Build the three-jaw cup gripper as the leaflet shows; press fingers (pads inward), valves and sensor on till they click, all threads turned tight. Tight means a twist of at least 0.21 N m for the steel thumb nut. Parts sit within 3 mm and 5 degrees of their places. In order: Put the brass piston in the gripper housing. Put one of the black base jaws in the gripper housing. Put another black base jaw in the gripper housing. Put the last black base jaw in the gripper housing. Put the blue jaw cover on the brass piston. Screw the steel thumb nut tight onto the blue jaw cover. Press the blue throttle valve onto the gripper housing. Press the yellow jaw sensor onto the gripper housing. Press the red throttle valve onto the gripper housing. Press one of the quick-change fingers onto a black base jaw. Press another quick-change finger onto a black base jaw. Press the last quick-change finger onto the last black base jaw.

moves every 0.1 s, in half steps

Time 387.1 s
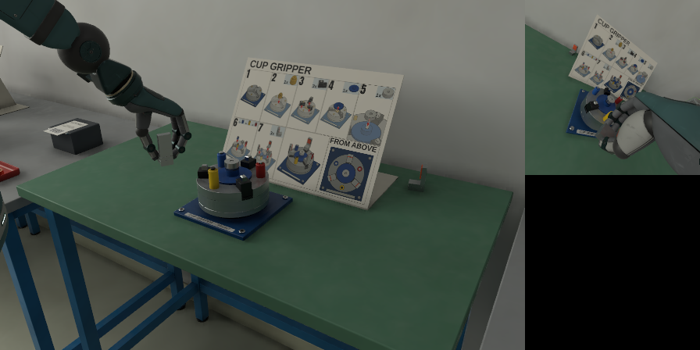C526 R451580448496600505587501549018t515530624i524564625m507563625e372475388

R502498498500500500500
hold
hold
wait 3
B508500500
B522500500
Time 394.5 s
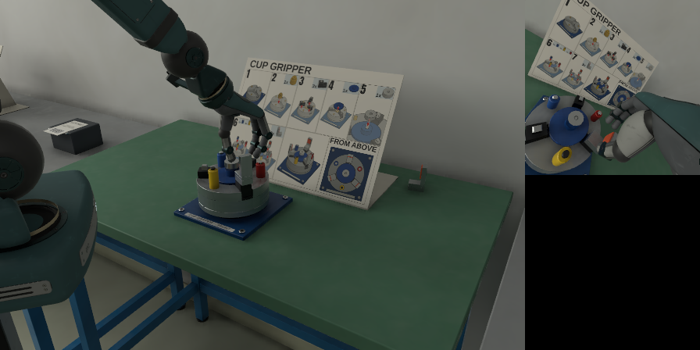C526 R488585457497600503586501552035t515522624i524572625m506572625e412475399

R550464490512524500500t500502500i500498500m500499500
R587486486518538501500t500507499i499498500m500497499
R614500484524546502500t499500500i499500500m500499500
R630510487528550501500t500508498i499495499m500495499
R635518490533550499500t500499500i500499500m500500501
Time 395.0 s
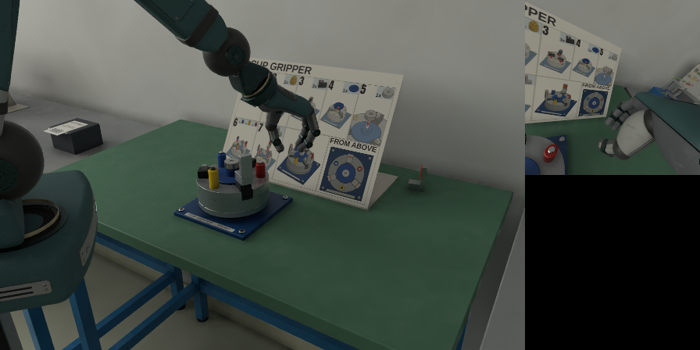C526 R511581455499598522598496520025t515528624i523567625m506567625e422477403

R636524498535548498500i501500500m500501500
R633530505535544496500
R630536513537540496500t500498501
R626538521537536496500
R625542529537534496500
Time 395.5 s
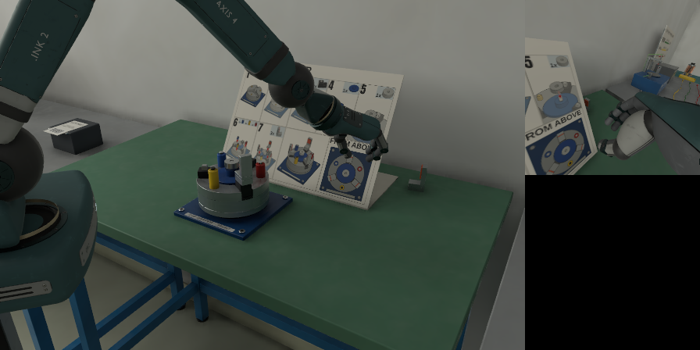C526 R545588460513586549598496480026t515526624i524567625m506568625e448488412

R622546536537530496500
R619548544535526498500
R612546547533522497500
R600544545527516498500
R585538540521512497500
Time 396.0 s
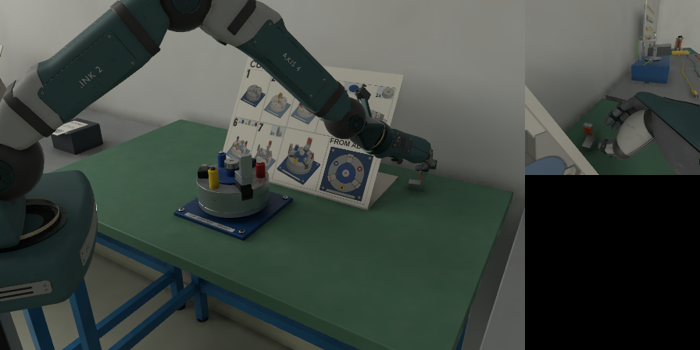C526 R578600473527568569591505459026t515526625i524567625m506568625e470510420

R564530531514508498500
R545520522511506498500
R526510512
R512506504
hold
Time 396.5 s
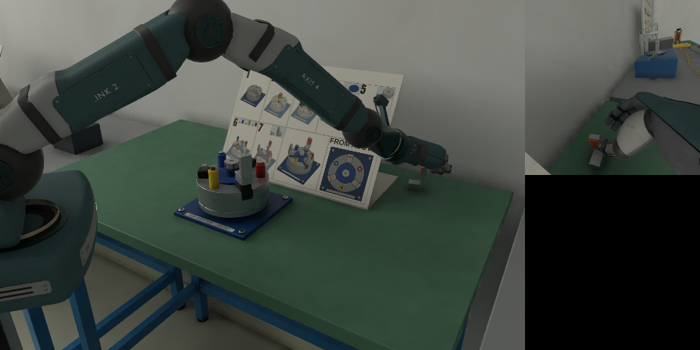C526 R586604478530563572590507457026t515526625i524567625m506568625e476521423

hold
hold
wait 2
R501506508500500500500
R503514517500498500500t500501500
R510522526t500505499i500499500m500499500
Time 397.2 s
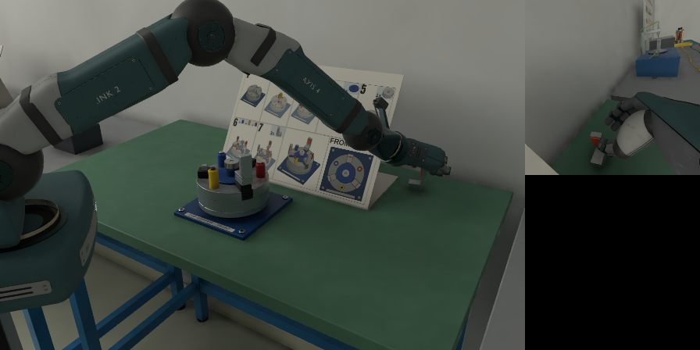C526 R587606480529563572590507457026t515527625i524567625m506568625e477523424

R513524533500496500500t500502500i500498500m500498500
R511524530t500504499i500499500m500499500
R509518522t500503500i500496500m500496500
R504508511t500504500i500496500m500496500
R501502504500500498500i500496500m500496500
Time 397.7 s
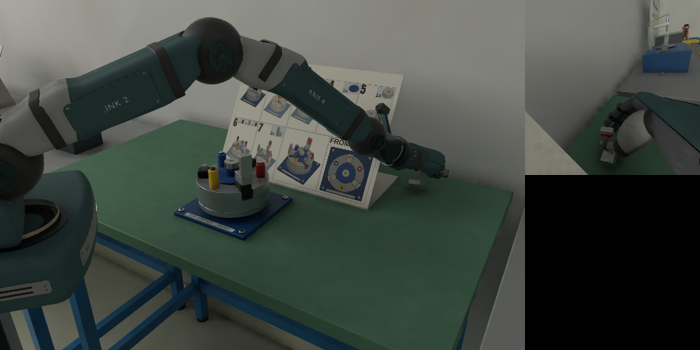C526 R589610486527563573591507459016t515532624i524563625m506563625e479530427

R500502500t500503500i500496500m500495500
R500504500500500500500t500503500i500496500m500496500
Rt500503500i500495500m500495500
R500502500t500499500i500495500m500501500
Rt500501500i499500500m500499500
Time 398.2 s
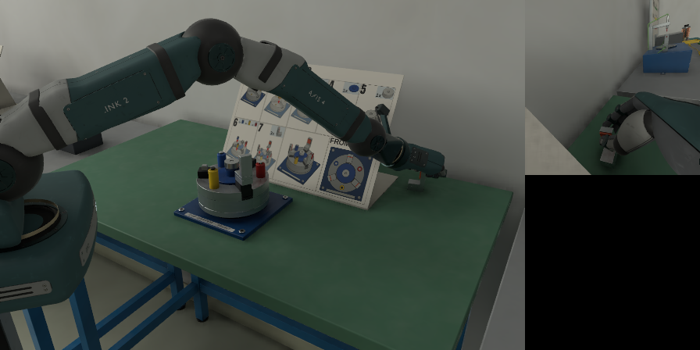C526 R589610486528563573591507459012t515533625i524558626m506560625e479531427

Rt500506498i499499499m500498499
Rt501511497i499498498m500495498
Rt501511497i499496499
Ri499495499m500495498
Rt500509497
R500494498
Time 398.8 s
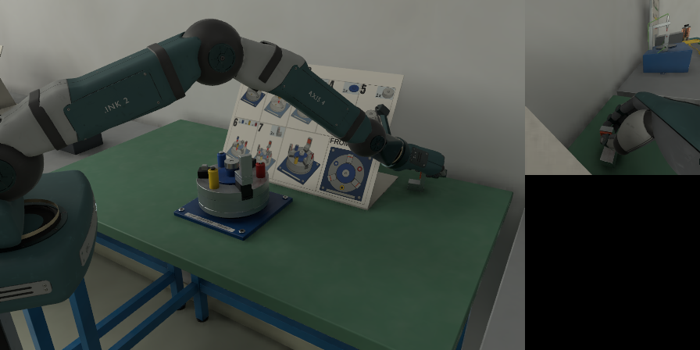C526 R589611486528563573591507459009t516535624i524558626m507560625e479531427

R499480496m499495498
R500468474500504500500
R502468439500508500500
R502480411500512500500
R502496401500512498500
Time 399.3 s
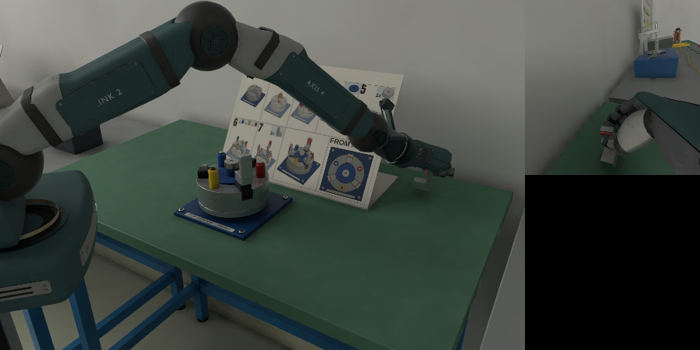C526 R590605474531563571589507455009t515535624i523558626m506559625e478523422

R502510411498512498500
R502522438498508500500
R502526464
R500520486500502500500
R501510496
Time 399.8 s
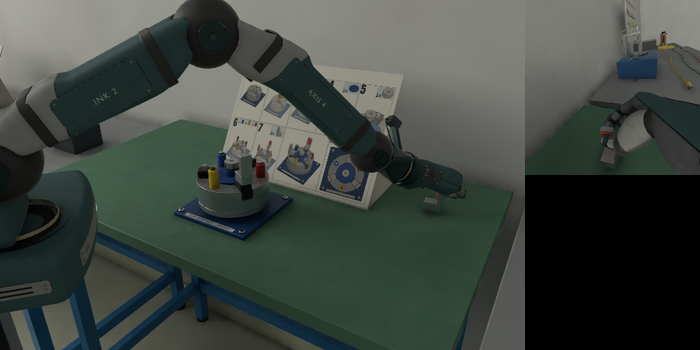C526 R590610460536563569586506449009t515535624i523558626m506559625e479522417

R500504498
R500502498
hold
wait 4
R500500500t500504499i500498499m500497499
R500502500t499500500i500499500m500499500
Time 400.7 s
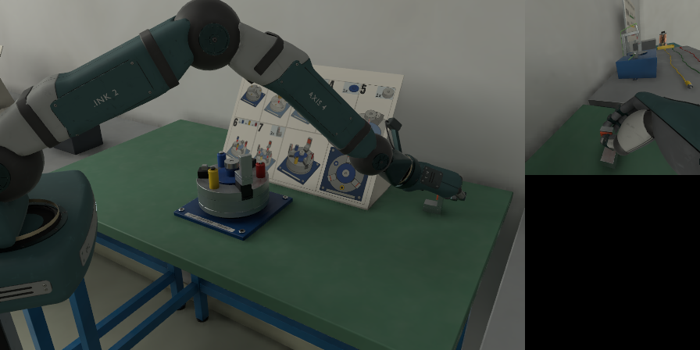C526 R590610460537563569586506449009t515535624i523558626m506559625e479523417

Rt500498500i500502500m500502500
Rt500496500i500505500m500504500
Rt500490500i500512500m500511500
Rt500490500
Rt500493500i500507500m500506500
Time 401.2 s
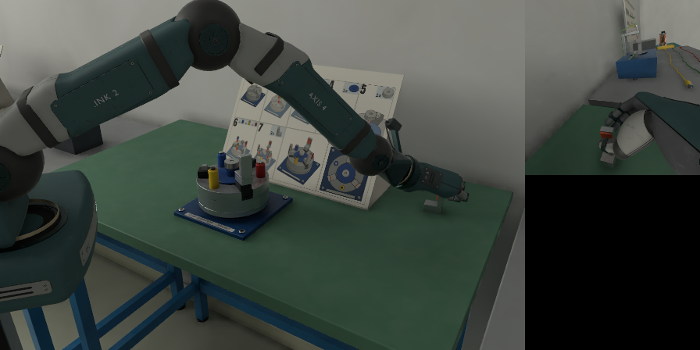C526 R590611460537563569586506449028t515526624i524568626m506569626e480523417

hold
hold
hold
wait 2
R500484500
R500470500496498499500t500498500i500502500m500503500
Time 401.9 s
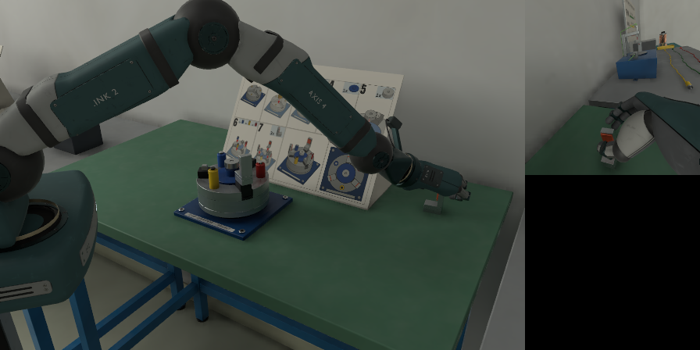C526 R590609460537563569586506449033t515523624i524571626m506570625e479522417

R500468502478486496500
R499478506459472491500m500502500
R500484510441458488500
R498484512431450487500
R494488513427444486500
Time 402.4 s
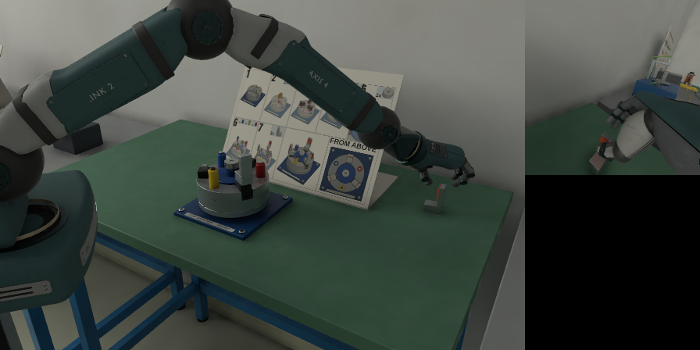C526 R589604461525587543597481483036t515521624i524572626m506573626e477519417

R491490515428442484500
R491494517428440484500
R489498518430440484500
R485500518430438482500
R483502517432436483500
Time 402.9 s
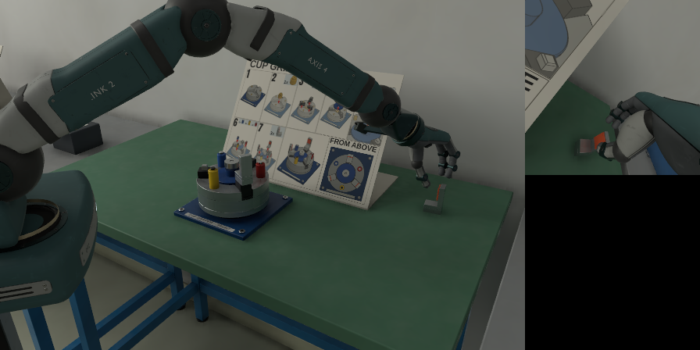C526 R587604463529596495583477551036t515521624i524572626m506573626e476519420

R483502516436440483500
R483504516444446485500
R484506514457456489500
R486504510469468491500
R491502505481480495500
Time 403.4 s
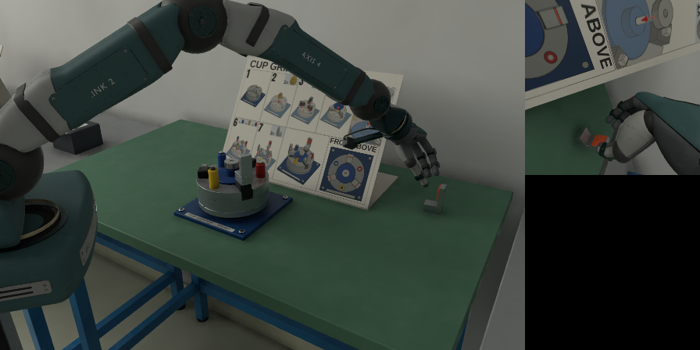C526 R584604465545585473555497583036t515521624i524572626m506573626e474518423

hold
R500500502498498500500
hold
hold
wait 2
R502512498
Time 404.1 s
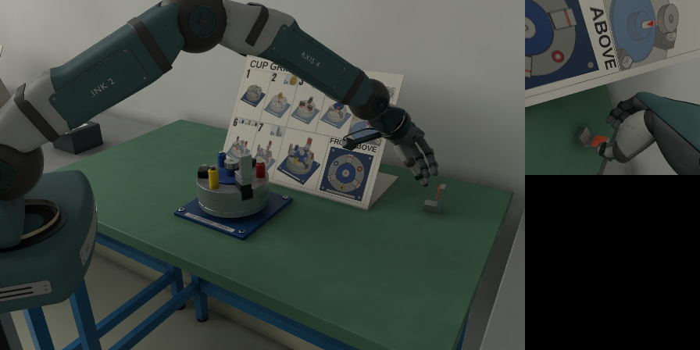C526 R583605466547584472552500585036t515521624i524572626m506573626e474518424

R505528495t501501500i500499500m500499500
R511548492t501506499i500496499m500497499
R513558492500502500500t500501500i500499500m500499500
R511554492t500508499i500496499m500496499
R509540493t500502500i500496500m500496500
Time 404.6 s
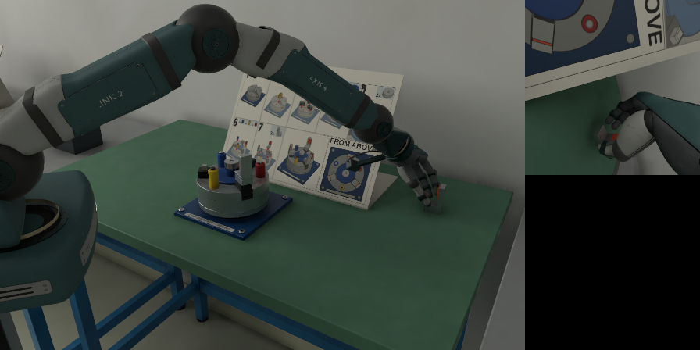C526 R586616464546584471553500585031t515525624i524570625m506571625e478525424

R505524497t500503500m500495500
R502512498500500500500t500501501i500497501m500496501
Ri500496500m500496500
R500502498t500503500i500496500m500495500
Rt500499500i500495500m500499500
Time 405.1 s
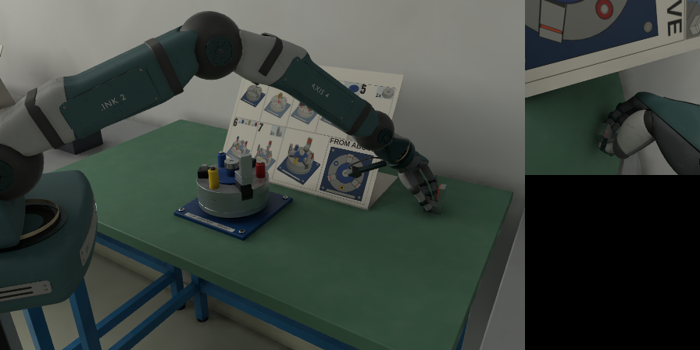C526 R587619463546584471553500585022t515527625i524564625m506565626e479528424

R500504500t500505499i500498500m500498499
Rt501515496i499494498m500494497
Rt503525492i498491496m500490495
Rt503527491i498489496m499489496
Rt503526491m499488496
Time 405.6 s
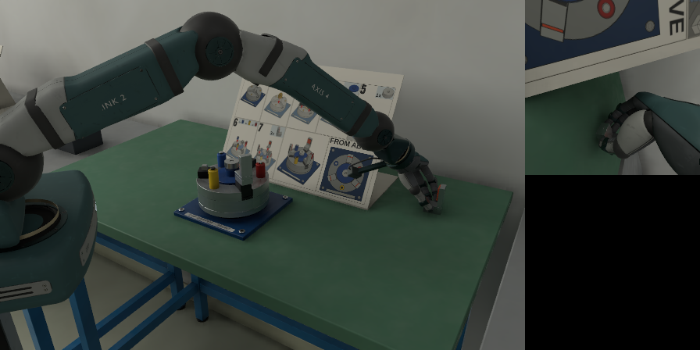C526 R587620463546584471553500585019t515530624i523563625m506563625e479528425

Ri499488496
hold
R500500500
R500490500502502502500
R500476500503506505500
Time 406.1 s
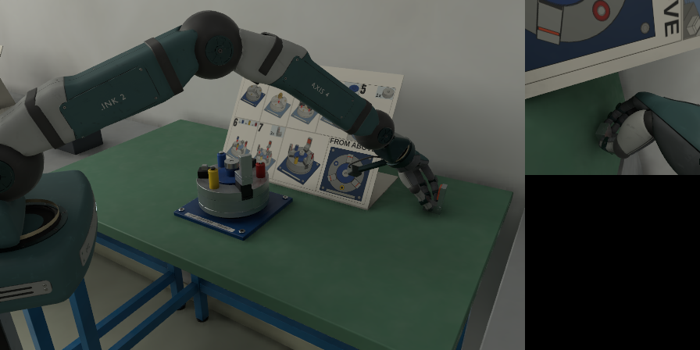C526 R586618464545584471554500584018t515530624i524563625m506562625e479528424

R498464498513518518500
R494458499520536536500
R482452501527550547500
R467450501528558551500
R453450500526564553500
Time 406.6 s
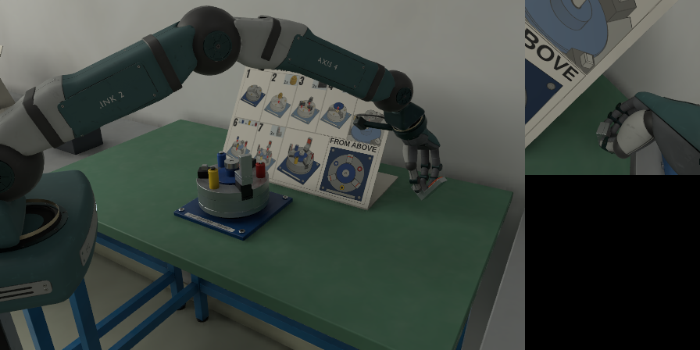C526 R580607464502598481581509558017t515531624i525563625m506562625e479526424

R443454501522566552500
R435458503516568549500
R427462502510570548500
R421466501507570546500
R415468502501572545500
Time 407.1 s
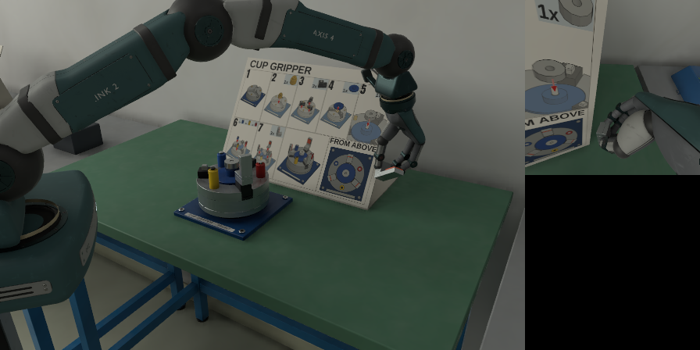C526 R559597465457590507590543504017t515531624i525563625m506562625e476521424

R408468503495572544500
R404470505489570541500
R400472504484568538500
R394474503478568535500
R388476506472566532500t504524491i497486495
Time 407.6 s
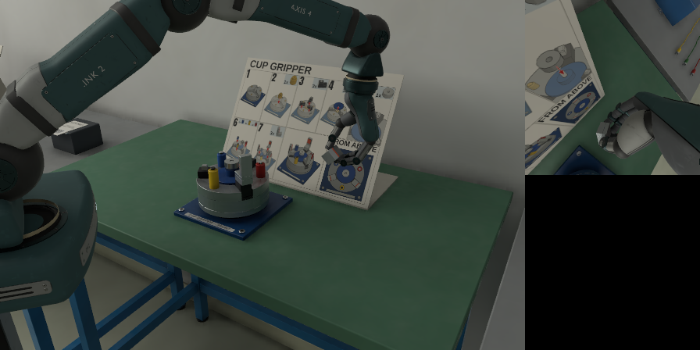C526 R533589467442575531555565447017t515531624i525563625m506562625e469510425

R381476507467562529500
R375476510461558526500
R371478509456554523500
R367482511452546519500
R363486510449540514500
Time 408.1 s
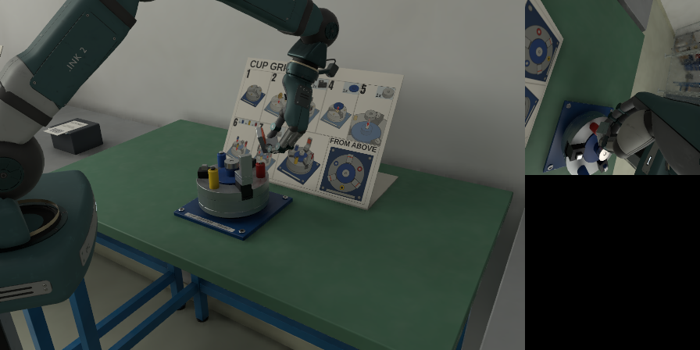C526 R499584470444576532507543410017t516531624i524563625m506562625e456500429

R362492512448532508500
R367498511449524504500
R381508509453516500500
R404518507460510497500
R437528504470508497500
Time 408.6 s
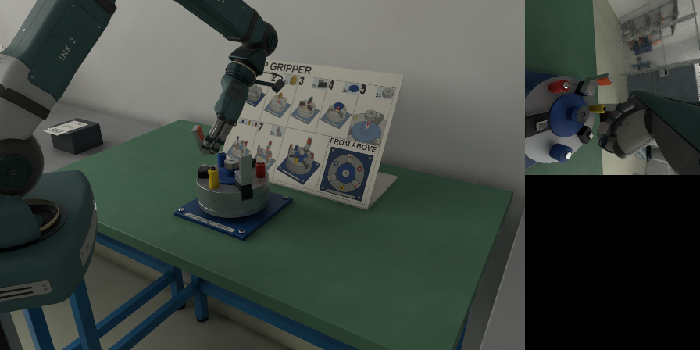C526 R471585471449585511490506401017t516531624i524563625m506562625e444496436

R467534501480506497500
R488526500490504500500t502523491m500490495
R498514500
R500506498
R500504498
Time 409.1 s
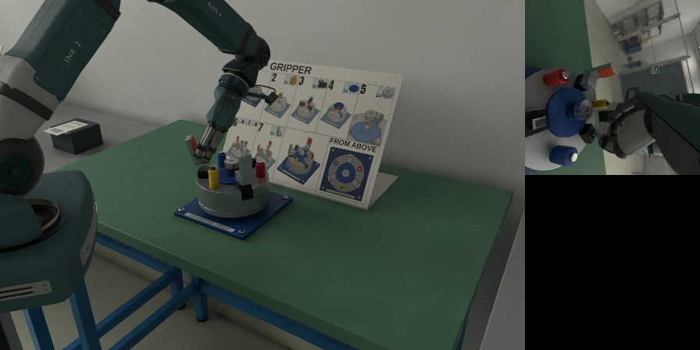C526 R467591471450586504487497401017t516531624i524563625m506562625e444498440

hold
R500500500500500500500
hold
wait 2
R500500502499496508500
R502500502495494515500
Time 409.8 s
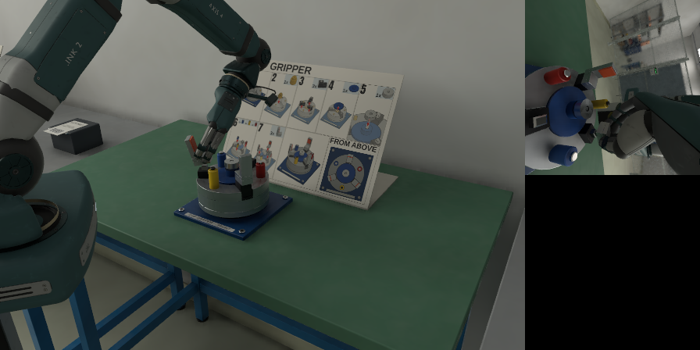C526 R467591472447585502489496401017t516531624i524563625m506562625e445499441

R503502505492492523500
R503502505492490527500
R503502505494492523500
R502502502496496513500
hold
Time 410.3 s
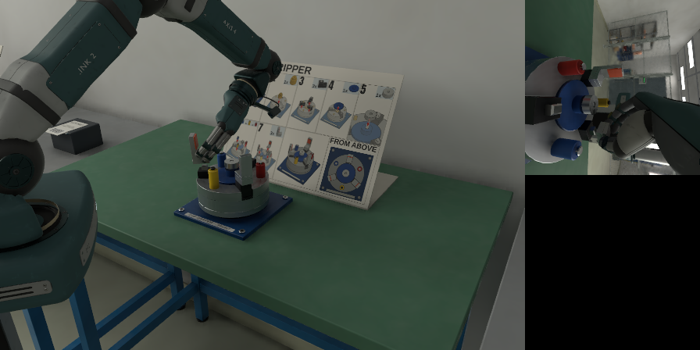C526 R467591472433574494496488401017t516531624i524563625m506562625e450507446

R500500498500500502500
hold
R500500500
hold
hold
hold
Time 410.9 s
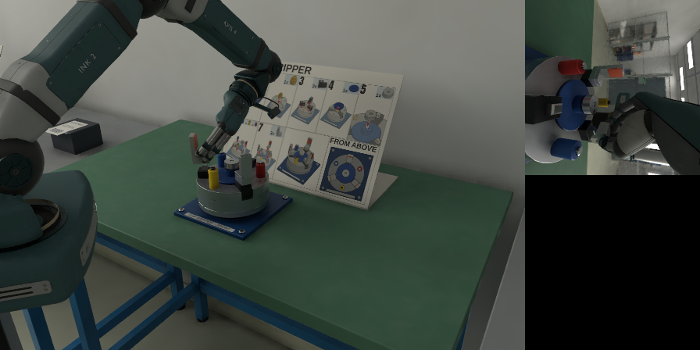C526 R467591472433574494497488401017t516531624i524563625m506562625e450508446

hold
R500504500500500502500
R500508500
R500510500500500502500
R500510500
R500510500t501523492
